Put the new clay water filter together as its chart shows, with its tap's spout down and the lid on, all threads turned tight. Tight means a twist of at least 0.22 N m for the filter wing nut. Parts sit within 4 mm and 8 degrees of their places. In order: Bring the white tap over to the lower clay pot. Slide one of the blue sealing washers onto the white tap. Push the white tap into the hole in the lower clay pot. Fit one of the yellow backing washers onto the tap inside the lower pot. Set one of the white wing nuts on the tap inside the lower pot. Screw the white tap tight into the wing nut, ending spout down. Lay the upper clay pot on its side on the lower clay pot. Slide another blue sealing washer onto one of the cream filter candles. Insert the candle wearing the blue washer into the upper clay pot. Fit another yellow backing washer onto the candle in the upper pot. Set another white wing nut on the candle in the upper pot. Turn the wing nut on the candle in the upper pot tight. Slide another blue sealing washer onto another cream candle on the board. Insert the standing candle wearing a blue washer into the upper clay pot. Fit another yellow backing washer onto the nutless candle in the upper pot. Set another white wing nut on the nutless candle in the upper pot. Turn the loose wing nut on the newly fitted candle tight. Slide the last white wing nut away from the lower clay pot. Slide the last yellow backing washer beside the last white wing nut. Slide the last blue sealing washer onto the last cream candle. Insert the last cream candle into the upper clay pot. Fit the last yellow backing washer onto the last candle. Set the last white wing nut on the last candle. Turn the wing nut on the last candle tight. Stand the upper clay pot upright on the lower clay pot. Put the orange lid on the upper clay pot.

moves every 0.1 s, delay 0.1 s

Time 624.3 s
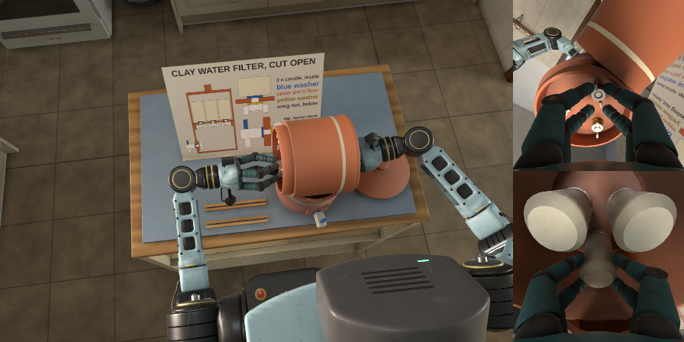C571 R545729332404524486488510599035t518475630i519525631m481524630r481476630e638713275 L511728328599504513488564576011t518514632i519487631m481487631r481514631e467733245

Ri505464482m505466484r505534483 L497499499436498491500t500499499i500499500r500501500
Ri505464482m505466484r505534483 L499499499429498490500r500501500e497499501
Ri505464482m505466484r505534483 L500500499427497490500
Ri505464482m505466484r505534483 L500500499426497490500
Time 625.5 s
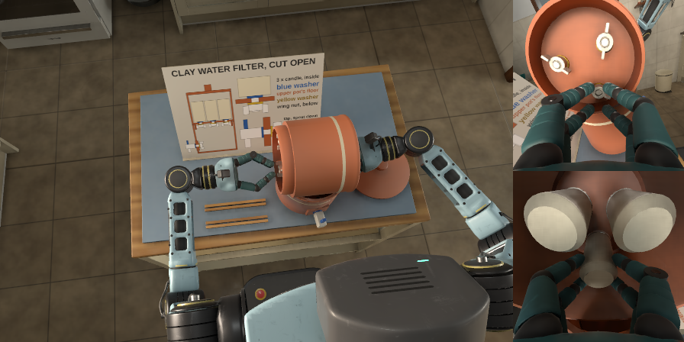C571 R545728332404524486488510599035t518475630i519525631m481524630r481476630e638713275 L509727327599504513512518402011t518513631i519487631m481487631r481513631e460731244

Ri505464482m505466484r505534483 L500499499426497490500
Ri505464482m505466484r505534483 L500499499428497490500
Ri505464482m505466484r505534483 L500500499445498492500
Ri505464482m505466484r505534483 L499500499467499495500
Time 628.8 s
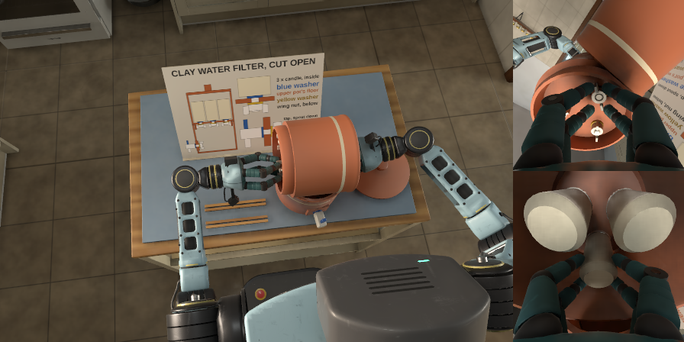C571 R545729332404524486488510599035t518474630i519525630m481524630r481476630e638713275 L513728328599503513488562577010t518513631i519487631m481487631r481515631e467733244

Ri505464482m505466484r505534483 L491499498461499495500t500499500i500501499r500498500
Ri505464482m505466484r505534483 L495499498443498492500i500499500r500500501
Ri505464482m505466484r505534483 L498499499432498491500
Ri505464482m505466484r505534483 L499500499428498490500
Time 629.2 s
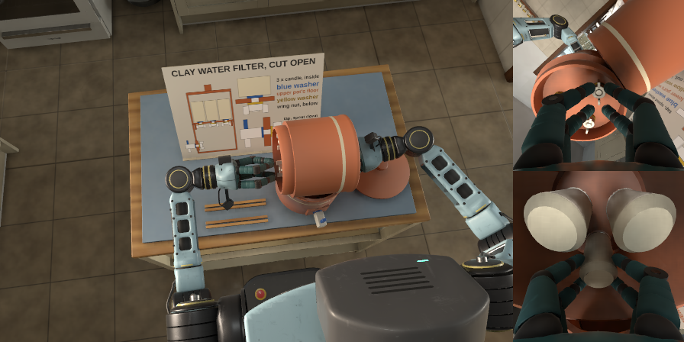C571 R545728332404524486488510599035t518474630i519525630m481524630r481476630e638713275 L509727327599503513490584553010t518514631i519488631m481487631r481513631e464732244

Ri505464482m505466484r505534483 L500499499426497490500e496500501
Ri505464482m505466484r505534483 L500500499426497490500
Ri505464482m505466484r505534483 L500500498426497490500r500500499
Ri505464482m505466484r505534483 L500500498426498490500
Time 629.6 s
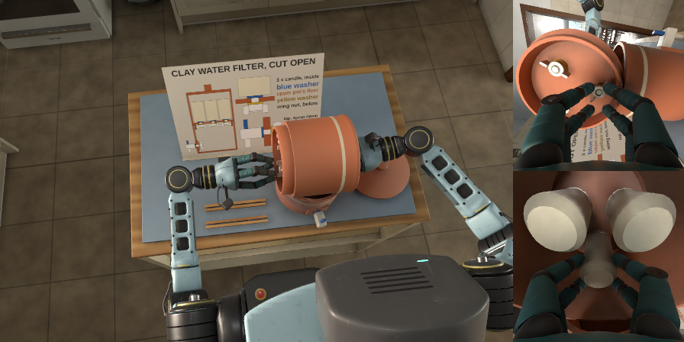C571 R545729332404524486488510599035t518474630i519525630m481524630r481476630e638713275 L509727327599504513500597475011t518514631i519487631m481487631r481513632e462732244

Ri505464482m506466484r505534483 L500499499426498490500
Ri505464482m506466484r505534483 L500499499426497490500
Ri505464482m506466484r505534483 L500499499426497490500
Ri505464482m506466484r505534483 L500500498426497490500
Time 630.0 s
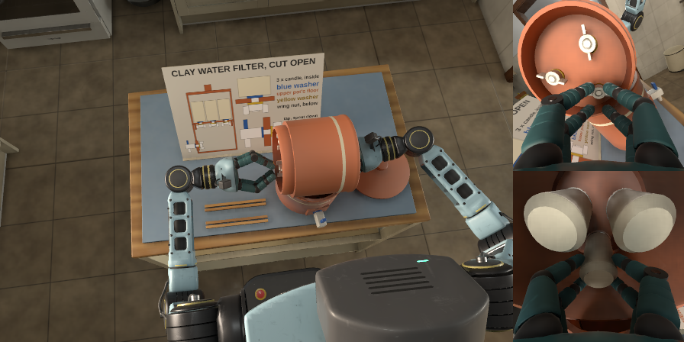C571 R545728332404524486488510599035t518474630i519525630m481524630r481476630e638713275 L509727327599504513509547412011t518514631i519487631m481487631r481513631e460731244

Ri505464482m506466484r506534483 L499500499426497490500
Ri505464482m506466484r506534483 L499500499426497490500
Ri505464482m506466484r506534483 L499500499426497490500
Ri505464482m506466484r506534483 L499499499435497491500
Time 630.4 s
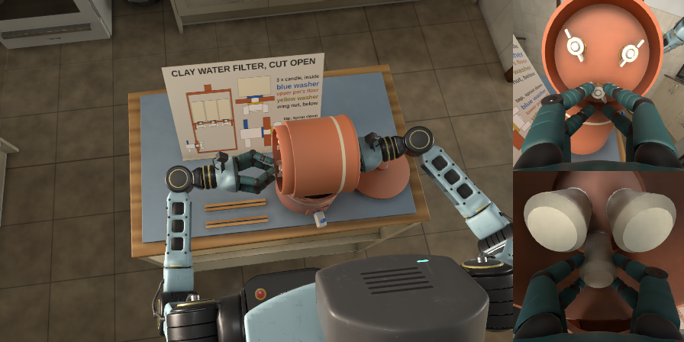C571 R545728332404524486488510599035t518474630i519525630m481524630r481476630e638713275 L509727327599504513513467406011t518514631i519487631m481487631r481513631e456730244

Ri505464482m506466484r506534483 L500499498456498494500
Ri505464482m506466484r506534483 L500499499477499497500
Ri505464482m506466484r506534483
Ri505464482m506466484r506534483
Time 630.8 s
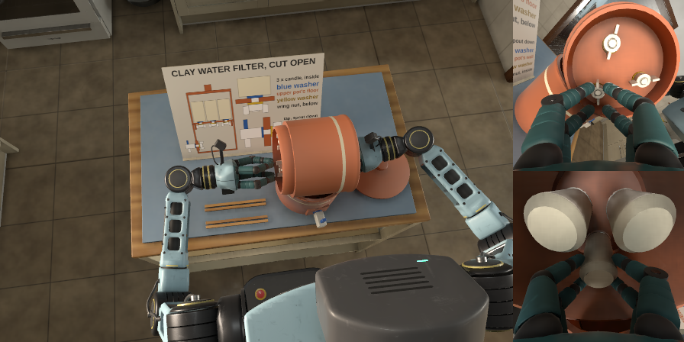C571 R545728332404524486488510599035t518474630i519525630m481524630r481476630e638713275 L509727327599503513511421440011t518514631i519487631m481487631r481513631e454730243

Ri505464482m506466484r506534483
Ri505464482m506466484r506534483
Ri505464482m506466484r506534483 L503500499
Ri505464482m506466484r506534483 L508500499
Ri505464482m506466484r506534483 L511500500
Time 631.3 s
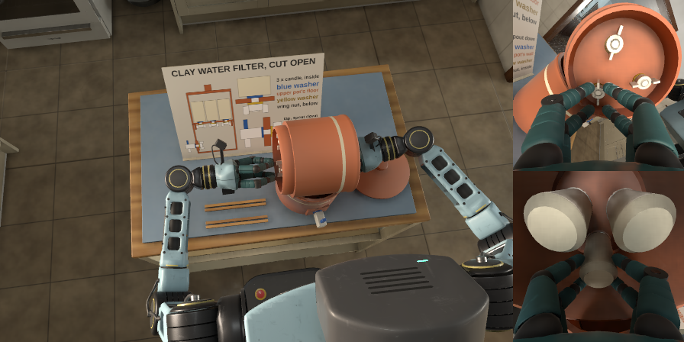C571 R545728332404524486488510599035t518474630i519525630m481524630r481476630e638713275 L510727327599504513510419442011t518514631i519487631m481487631r481513631e454730244

Ri505464482m506466484r506534483 L512499500501500500500
Ri505464482m506466484r506534483 L510499500519500502500
Ri505464482m506466484r506534483 L507499500542501505500
Ri505464482m506466484r506534483 L504500500562502508500
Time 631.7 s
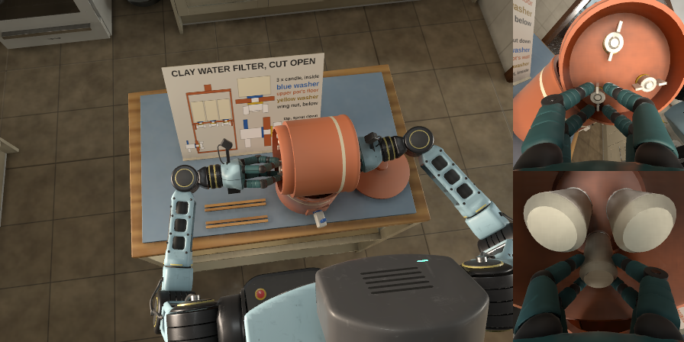C571 R545728332404524486488510599035t518474630i519525630m481524630r481476630e638713275 L513727328599503513511425435011t518514631i519487631m481487631r481513631e455730244

Ri505464482m506466484r506534483 L502500499572503510500
Ri505464482m506466484r506534483 L501500499576503510500m500498501
Ri505464482m506466484r506534483 L501500499577503510500m500498501r500499500
Ri505464482m506466484r506534483 L501499499577503510500i500502499
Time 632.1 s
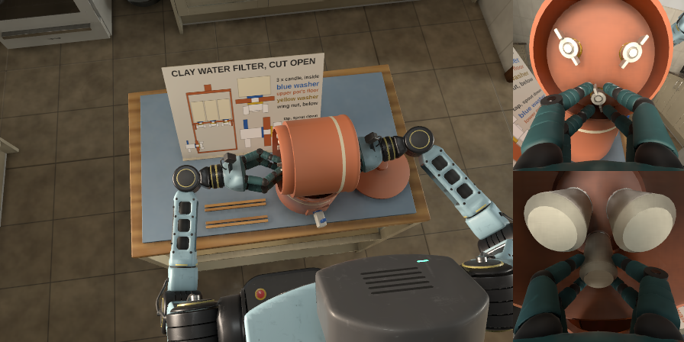C571 R545728332404524486488510599035t518474630i519525630m481524630r481476630e638713275 L514728328599503513513494401012t518514631i519485631m481487631r481514631e459731244

Ri505464482m506466484r506534483 L500500499577503511500
Ri506464482m506466484r506534483 L501501499577503511500
Ri506464482m506466484r506534483 L501501500577503510500r500501501
Ri506464482m506466484r506534483 L501500500577503510500
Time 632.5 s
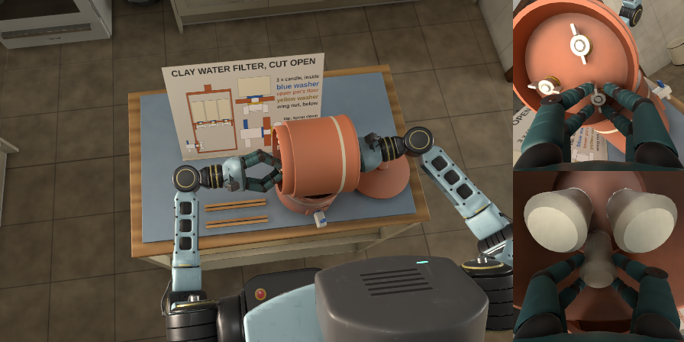C571 R545728332404524486488510599035t518474630i519525630m481524630r481476630e638714275 L514727328599504513506571430011t518514631i519486631m481486631r481512630e461732244

Ri506464482m506466484r506534483 L501500500577503510500
Ri506464482m506466484r506534483 L501500499577502510500i500502500
Ri506464482m506466484r506534483 L501499499577503510500r500501501
Ri506464482m506466484r506534483 L500499498578503510500
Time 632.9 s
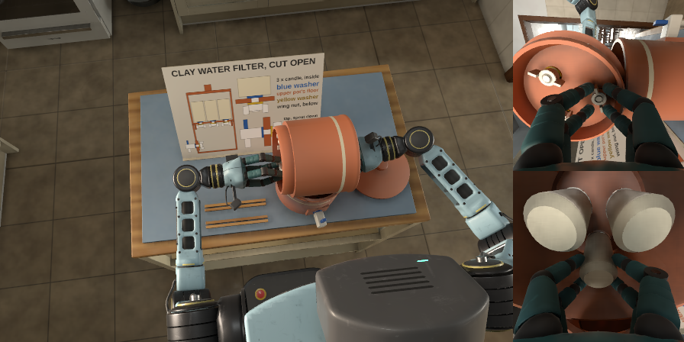C571 R545728332404524486488510599035t518474630i519525630m481524630r481476630e638714275 L514727328599503513496600508009t518512631i519487631m481486631r481514632e464732245

Ri506464482m506466484r506534483 L500500499576503510500r500499500
Ri506464482m506466484r506534483 L497500499558502508500t500503501r500498499
Ri506464482m506466484r506534483 L492500498535501505500r500497499
Ri506464482m506466484r506534483 L488499497510500501500t500504502
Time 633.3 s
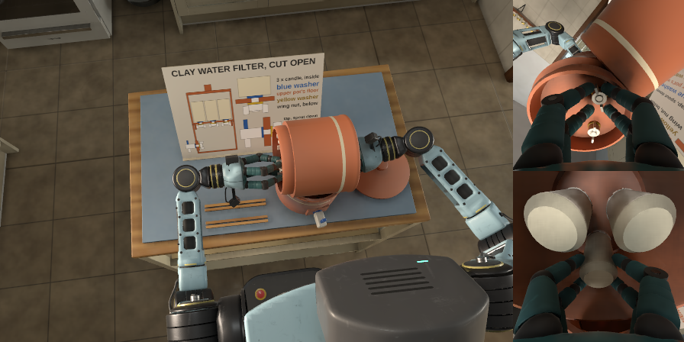C571 R545728332404524486488510599035t518474630i519525630m481524630r481476630e638714275 L513727328599503513488566574009t518511630i519487631m481486631r481515632e465733245

Ri506464482m506466484r506534483 L486499497492499499500r500497499
Ri506464482m506466484r506534483 L489499497471499496500t500501501i500501500
Ri506464482m506466484r506534483 L494499498451498493500t500499499i500499500r500499499
Ri506464482m506466484r506534483 L498499499436498491500
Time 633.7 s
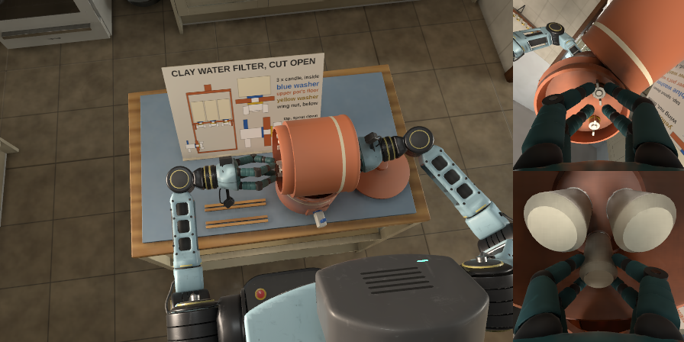C571 R545728332404524486488510599035t518474630i519525630m481524630r481476630e638713275 L510727327599504513489574566011t518515632i519488631m481486631r481513631e464732244

Ri506464482m506466484r506534483 L499500499429498490500e496498501
Ri506464482m506466484r506534483 L499500499427498490500r500501500
Ri506464482m506466484r506534483 L499500499426498490500
Ri506464482m506466484r506534483 L500500499426497490500
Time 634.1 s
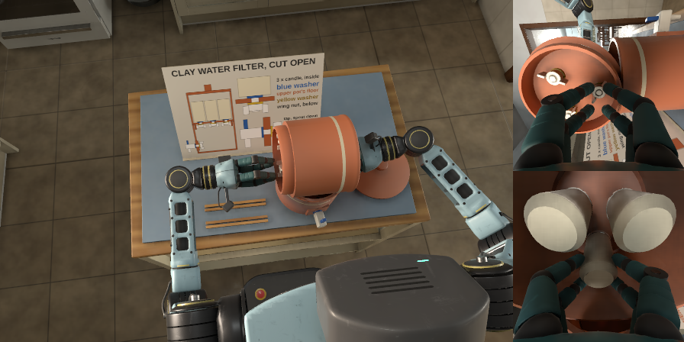C571 R545728332404524486488510599035t518474630i519525630m481524630r481476630e638713275 L509727327599503513497600496011t518514631i519487631m481486631r481513631e462732244

Ri506464482m506466484r506534483 L500499499426497490500
Ri506464482m506466484r506534483 L500499499426497490500
Ri506464482m506466484r506534483 L500499499426498490500
Ri506464482m506466484r506534483 L499500499426498490500
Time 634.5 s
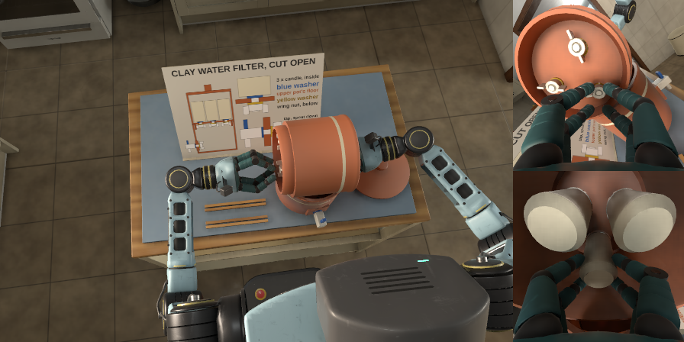C571 R545728332404524486488510599035t518474630i519525630m481524630r481476630e638713275 L509727327599504513508564424011t518514631i519487631m481486631r481513631e459731244

Ri506464482m506466484r506534483 L499500499426497490500
Ri506464482m506466484r506534483 L500500498426497490500
Ri506464482m506466484r506534483 L500499498426497490500
Ri506464482m506466484r506534483 L500500498426497490500
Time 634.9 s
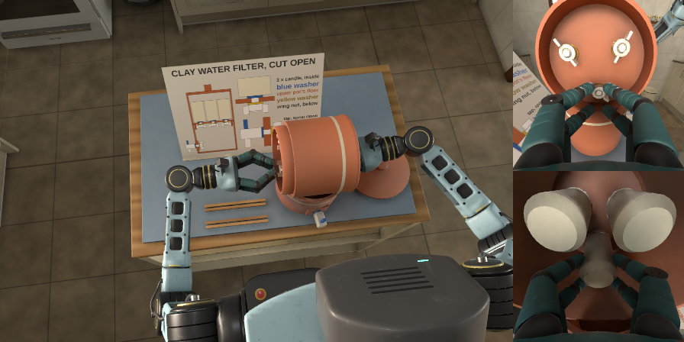C571 R545728332404524486488510599035t518474630i519525630m481524630r481476630e638713275 L509727327599504513513487402011t518514631i519487631m481486631r481513631e456730244

Ri506464482m506466484r506534483 L499499499428497490500
Ri506464482m506466484r506534483 L500500499445498492500
Ri506464482m506466484r506534483 L500499499467499495500
Ri506464482m506466484r506534483
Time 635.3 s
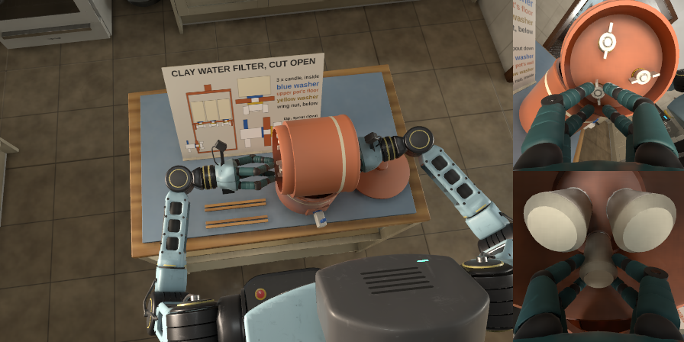C571 R545728332404524486488510599035t518474630i519525630m481524630r481476630e638713275 L509727327599503513511424436011t518514631i519487631m481486631r481513631e452729244

Ri506464482m506466484r506534483
Ri506464482m506466484r506534483
Ri506464482m506466484r506534483
Ri506464482m506466484r506534483 L501500499
Ri506464482m506466484r506534483 L505500499
Ri506464482m506466484r506534483 L509500500501500500500
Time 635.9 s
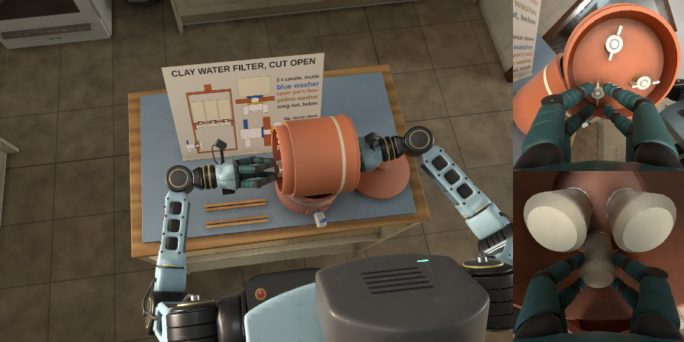C571 R545728332404524486488510599035t518474630i519525630m481524630r481476630e638713275 L509727327599503513510419442011t518514631i519487631m481486631r481513631e452728244

Ri506464482m506466484r506534483 L512500500
Ri506464482m506466484r506534483 L512500500510500502500
Ri506464482m506466484r506534483 L509500500531501505500
Ri506464482m506466484r506534483 L506500500553502507500
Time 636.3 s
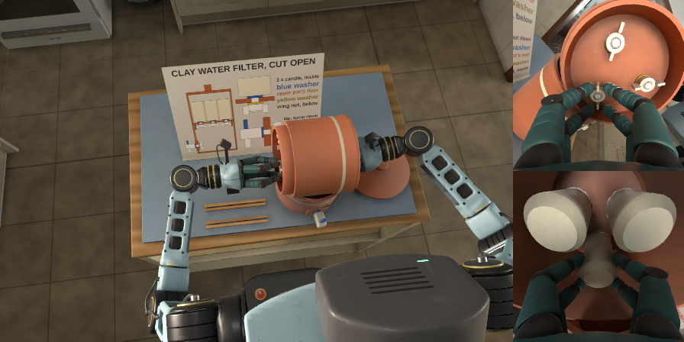C571 R545728332404524486488510599035t518474630i519525630m481524630r481476630e638713275 L513727328599503513510421440011t518514631i519487631m481487631r481513631e453729244

Ri506464482m506466484r506534483 L503500499568502509500
Ri506464482m506466484r506534483 L502500500574502509500
Ri506464482m506466484r506534483 L501500499576503510500
Ri506464482m506466484r506534483 L500499499576503510500r500499500
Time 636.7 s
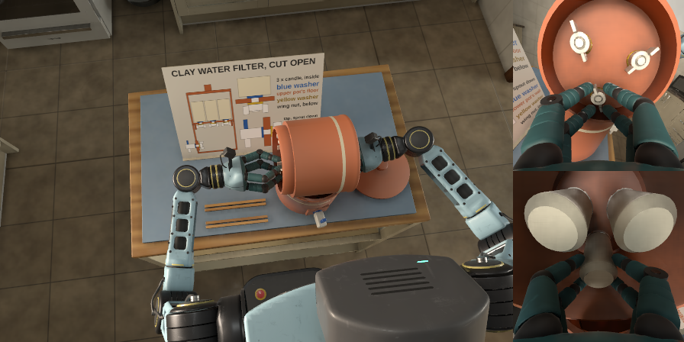C571 R545728332404524486488510599035t518474630i519525630m481524630r481476630e638713275 L514728328599503513513474405012t518514631i519485631m481488631r481514631e456730244

Ri506464482m506466484r506534483 L500499499577503511500i500502500
Ri506464482m506466484r506534483 L501501499577503511500
Ri506464482m506466484r506534483 L501502500577503510500i500502499
Ri506464482m506466484r506535483 L501501500577503510500i500502499
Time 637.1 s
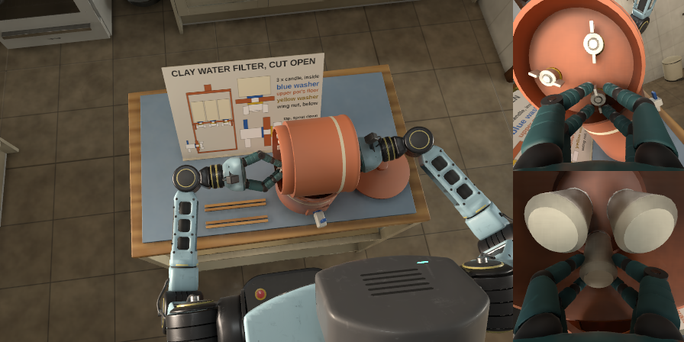C571 R545728332404524486488510599035t518474630i519525630m481524630r481476630e638713275 L514727328599504513509555417011t518514631i519486631m481486631r481512631e460731244

Ri506464482m506466484r506534483 L501501500577502510500r500501501
Ri506464482m506466484r506534483 L501500500577502510500
Ri506464482m506466484r506534483 L501500499577503510500r500501501
Ri506464482m506466484r506534483 L501499498577503510500
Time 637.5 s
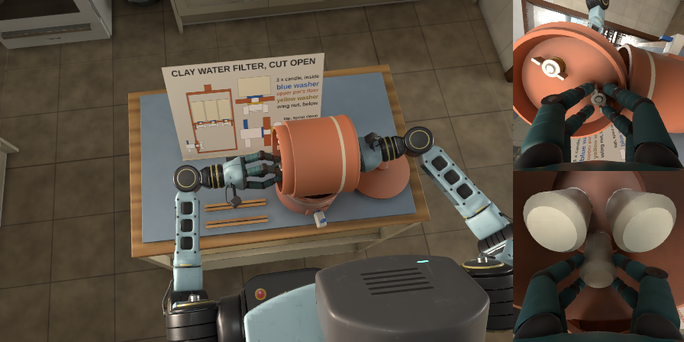C571 R545729332404524486488510599035t518474630i519525630m481524630r481476630e638713275 L514728328599503513498599487011t518514631i519487631m481486631r481514631e462732244

Ri506464482m506466484r506535483 L501500498577503510500
Ri506464482m506466484r506535483 L499500499568502509500
Ri506464482m506466484r506534483 L495500499546501507500t501504502r500498499
Ri506464482m506466484r506534483 L490500498522500503500t501504502
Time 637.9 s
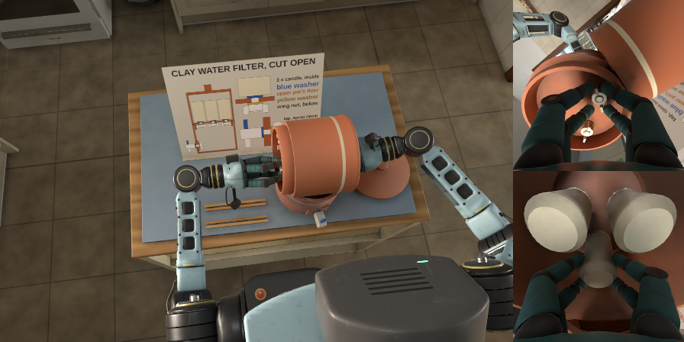C571 R545728332404524486488510599035t518474630i519525630m481524630r481476630e638713275 L514727328599503513489575565008t518511630i519487631m481486631r481515632e465732245

Ri506464482m506466484r506534483 L487499497501500500500t501505502
Ri506464482m506466484r506534483 L487499497482500497500t500504501i500501500r500497498
Ri506464482m506466484r506534483 L491499498460499495500t500502500r500498499
Ri506464482m506466484r506534483 L495499498443498492500t499500500i500499501
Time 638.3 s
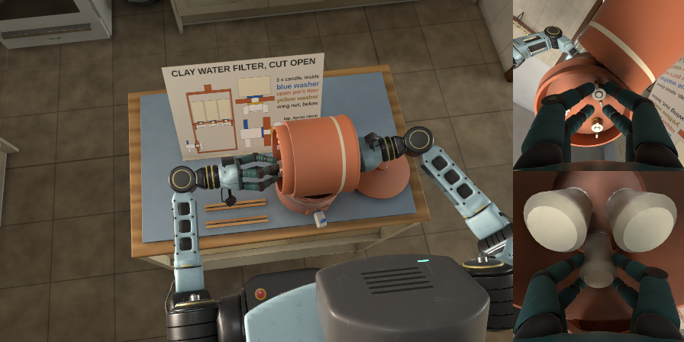C571 R545729332404524486488510599035t518474630i519525630m481524630r481476630e638713275 L511727327599503513488566574012t519515632i519488631m481486631r481513631e463732244

Ri506464482m506466484r506534483 L498500499432498491500t500498499i500499500r500501500
Ri506464482m506466484r506534483 L500500499428497490500
Ri506464482m506466484r506534483 L500499499427497490500
Ri506464482m506466484r506534483 L500499499426497490500t500499500
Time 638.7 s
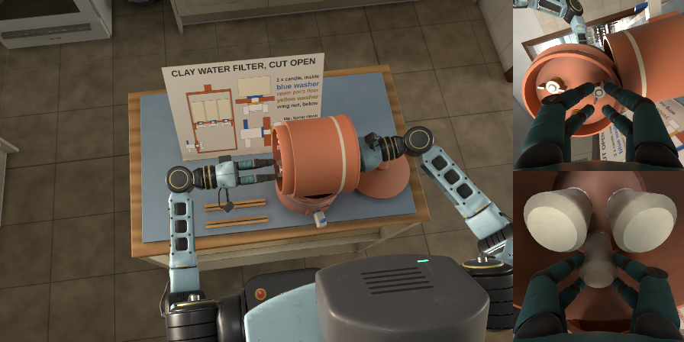C571 R545728332404524486488510599035t518474630i519525630m481524630r481476630e638713275 L509727327599503513495599516011t519514631i519487631m481486631r481513631e461732244

Ri506464482m506466484r506534483 L500499499426498490500
Ri506464482m506466484r506534483 L500500499426498490500
Ri506464482m506466484r506535483 L500500499426498490500
Ri506464482m506466484r506534483 L500500499426497490500
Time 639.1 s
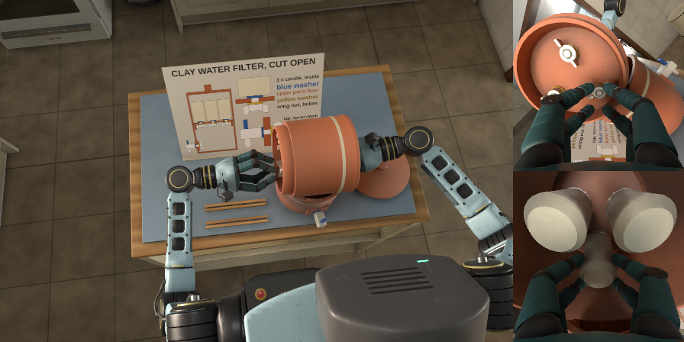C571 R545728332404524486488510599035t518474630i519525630m481524630r481476630e638713275 L510727327599504513505579439011t519513631i519487631m481486631r481514631e457731244

Ri506464482m506466484r506534483 L499499499426497490500
Ri506464482m506466484r506534483 L500500498426497490500
Ri506464482m506466484r506535483 L500499499426497490500
Ri506464482m506466484r506535483 L500500498426497490500e491497500
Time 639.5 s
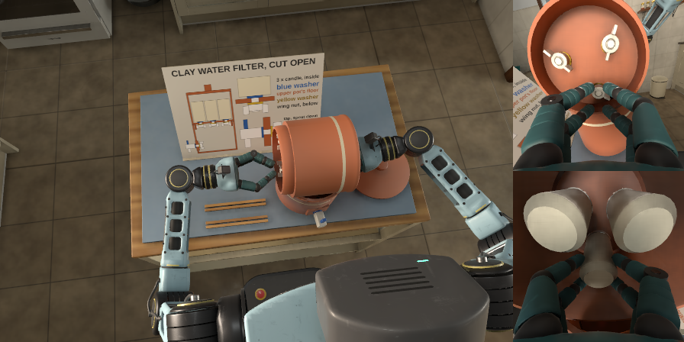C571 R545728332404524486488510599035t518474630i519525630m481524630r481476630e638713275 L510727327599504513512508401011t519513631i519487631m481486631r481514631e454729244

Ri506464482m506466484r506534483 L500499499426497490500
Ri506464482m506466484r506534483 L500500499435497491500
Ri506464482m506466484r506535483 L500499499456498494500
Ri506464482m506466484r506535483 L500499499477499497500
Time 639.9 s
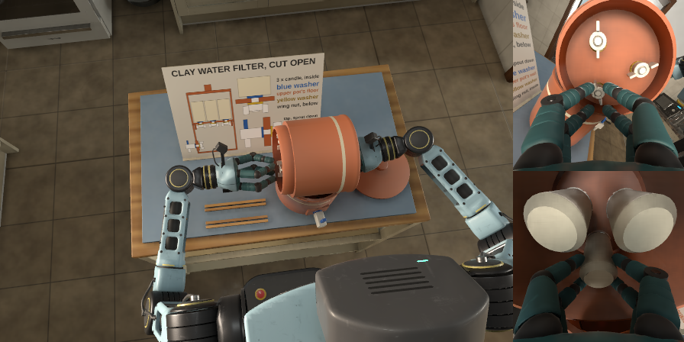C571 R545728332404524486488510599035t518474630i519525630m481524630r481476630e638713275 L510727327599504513512433427011t519513631i519487631m481486631r481514631e450728244

Ri506464482m506466484r506534483
Ri506464482m506466484r506534483
Ri506464482m506466484r506535483
Ri506464482m506466484r506535483
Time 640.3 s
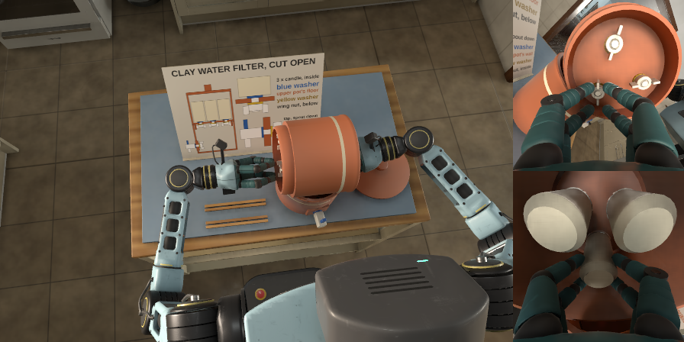C571 R545728332404524486488510599035t518474630i519525630m481524630r481476630e638713275 L510727327599504513510419442011t519513631i519487631m481486631r481514631e449728244

Ri506464482m506466484r506535483 L503500499
Ri506464482m506466484r506534483 L507500500501500500500
Ri506464482m506466484r506534483 L511500500
Ri506464482m506466484r506535483 L512500500502500500500
Ri506464482m506466484r506535483 L510500500519500502500
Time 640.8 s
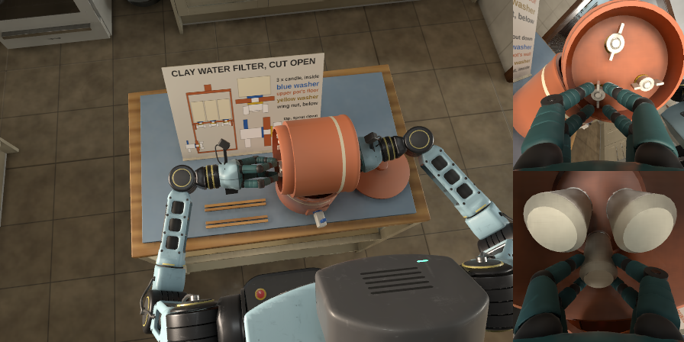C571 R545728332404524486488510599035t518474630i519525630m481524630r481476630e638713275 L512728328599504513510420442011t519513631i519487631m481486631r481514631e450728244

Ri506464482m506466484r506535483 L507500500542501505500
Ri506464482m506466484r506534483 L505500499562502508500m500499500
Ri506464482m506466484r506534483 L503500499572503510500
Ri506464482m506466484r506535483 L502500499576503510500m500496501
